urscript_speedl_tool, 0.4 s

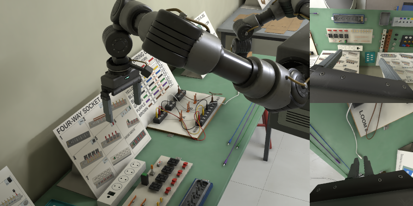R 361 876 1781, -3 95 31, -80 -21 56, 15. L -117 569 984, 0 100 0, -62 0 -78, 110. Base. Camera 998, -2 49 87, 100 5 0

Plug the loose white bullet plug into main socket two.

speedl(in_tool([-0.073, -0.005, 0.059, 0.11, -0.30, -0.59]), a=5) # right
rq_move(221) # right
speedl(in_tool([0.000, 0.000, 0.000, 0.00, 0.00, 0.00]), a=5) # left
rq_move(0) # left
set_base([0.000, 0.000, 0.000])
